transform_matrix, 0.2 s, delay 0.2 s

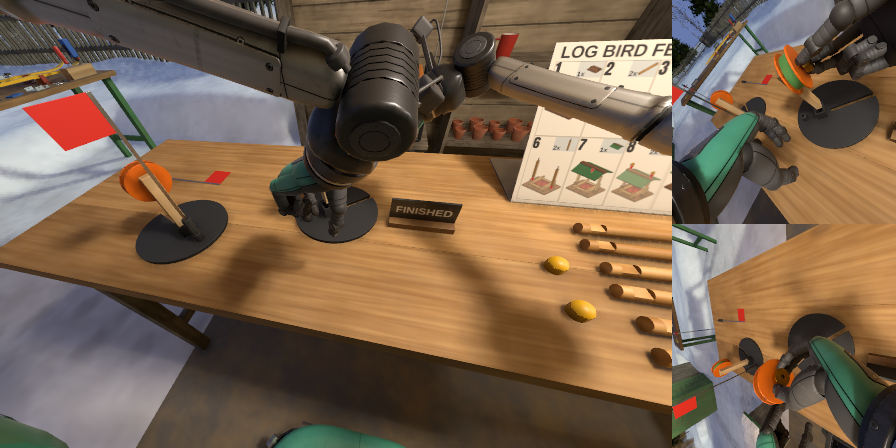R 583 93 171, -56 82 -10, 51 25 -82, 19, tips 14 30 124, 22 64 125, 7 64 124, -10 43 56, -22 42 51. L 449 101 112, 0 0 -100, -58 -82 0, 39, tips 15 -20 125, 24 -73 125, 6 -73 126, -10 -40 66, -22 -39 59. Base. Head 11 30. Camera 215 18 356, 67 17 -72, 19 -98 -6
right matrix: 0.651 0.507 -0.565 0.583 0.515 0.252 0.819 0.093 0.558 -0.824 -0.097 0.171; gripper: 0.019; thumb: 0.014 0.030 0.124; index: 0.022 0.064 0.125; middle: 0.007 0.064 0.124; ring: -0.010 0.043 0.056; little: -0.022 0.042 0.051
left matrix: 0.817 -0.576 -0.004 0.449 -0.576 -0.817 0.003 0.101 -0.006 0.000 -1.000 0.112; gripper: 0.039; thumb: 0.015 -0.020 0.125; index: 0.024 -0.073 0.125; middle: 0.006 -0.073 0.126; ring: -0.010 -0.040 0.066; little: -0.022 -0.039 0.059
base: 0.000 0.000 0.000
head: 0.198 0.517

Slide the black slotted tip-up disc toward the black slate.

right matrix: 0.655 0.505 -0.562 0.579 0.512 0.250 0.822 0.093 0.555 -0.826 -0.095 0.162; gripper: 0.003; thumb: 0.019 0.056 0.114; index: 0.020 0.048 0.119; middle: 0.006 0.054 0.120; ring: -0.010 0.044 0.056; little: -0.021 0.042 0.052
left matrix: 0.817 -0.576 -0.004 0.449 -0.576 -0.817 0.004 0.101 -0.005 -0.001 -1.000 0.112; thumb: 0.015 -0.020 0.124; middle: 0.006 -0.074 0.126; little: -0.021 -0.039 0.059
head: 0.196 0.517
